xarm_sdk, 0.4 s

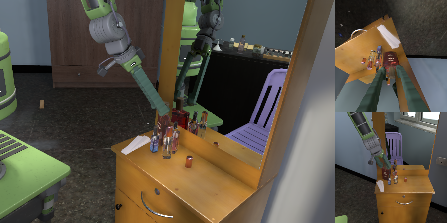R 643 335 900, 31 48 -82, -84 54 0, 42. Camera 1102 -460 1318, -42 80 -43, 86 51 10
arm.set_servo_cartesian([643.5, 334.9, 900.0, 179.9, 35.1, -122.5])
arm.set_gripper_position(252)

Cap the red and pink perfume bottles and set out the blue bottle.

arm.set_servo_cartesian([640.0, 298.2, 901.5, 179.3, 35.4, -134.2])
arm.set_gripper_position(204)
